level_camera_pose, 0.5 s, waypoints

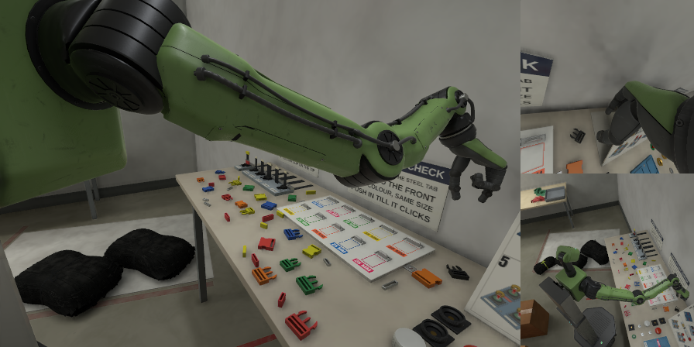R 488 230 543, -2 100 -6, 98 1 -21, 23, tips 15 21 125, 15 73 126, 7 44 74, -10 40 66. Base. Camera 439, 0 32 95, 100 -1 0
R622557386498600494598501479023t500500500i500500500m500500500r500500500 B500500500

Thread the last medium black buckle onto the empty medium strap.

R622587386498600494598501479023
